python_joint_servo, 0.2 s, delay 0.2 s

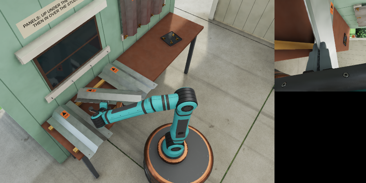R joints -28 -4 117 120 -87 25, 586 65 953, 28 -83 -48, 16 -45 88, 2. Base. Camera -3 717 2289, 27 -51 -82, -90 -43 -3
arm.servo_j([-0.497, -0.073, 2.050, 2.091, -1.517, 0.430])
arm.gripper.move(0.002)
base.move(0.000, 0.000, 0.000)

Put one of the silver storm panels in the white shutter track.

arm.servo_j([-0.382, 0.186, 1.796, 2.229, -1.789, 0.615])
arm.gripper.move(0.000)
